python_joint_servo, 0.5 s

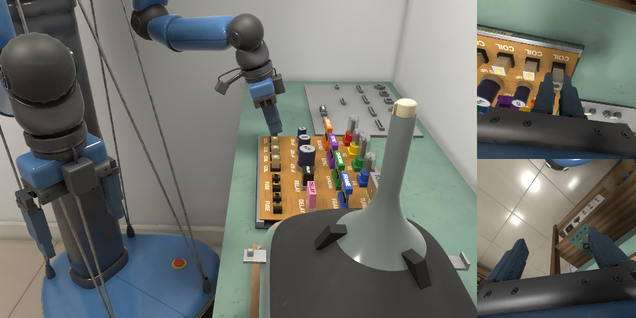R joints 17 -9 121 0 -113 -9, 357 -301 862, 0 0 -100, 14 99 0, 94. L joints -9 -18 117 -11 -86 38, 380 212 808, 26 15 -95, -50 87 0, 15. Torso joints 698. Base. Camera 782 -547 1221, -48 72 -51, 84 55 -2
right.servo_j([0.303, -0.150, 2.113, 0.004, -1.964, -0.156])
right.gripper.move(0.094)
left.servo_j([-0.152, -0.309, 2.045, -0.190, -1.497, 0.666])
left.gripper.move(0.015)
torso.move(0.698)
base.move(0.000, 0.000, 0.000)

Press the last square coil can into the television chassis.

right.servo_j([0.300, -0.146, 2.109, 0.003, -1.965, -0.154])
left.servo_j([-0.141, -0.314, 1.979, -0.180, -1.428, 0.670])
left.gripper.move(0.000)
